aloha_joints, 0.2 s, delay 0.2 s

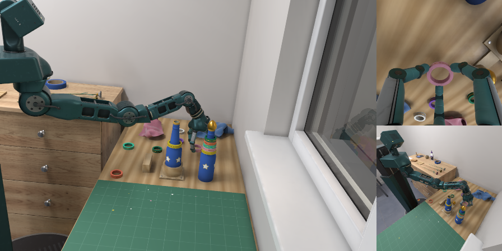R joints 11 70 39 -12 -71 -163, 724 -149 57, 0 0 -100, -88 48 0, 51, tips 0 -32 152, 30 17 152, -30 17 152. Torso joints 422. Base. Camera -141 -1241 759, 54 74 -40, 82 -56 9
[0.196, 1.230, 0.676, -0.201, -1.233, -2.839, 0.34, 0.000, -0.032, 0.152, 0.030, 0.017, 0.152, -0.030, 0.017, 0.152, 0.422, 0.000, 0.000, 0.000]

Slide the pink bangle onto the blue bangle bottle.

[0.196, 1.227, 0.674, -0.201, -1.229, -2.838, 0.24, 0.000, -0.026, 0.150, 0.022, 0.012, 0.150, -0.022, 0.013, 0.150, 0.461, 0.000, 0.000, 0.000]
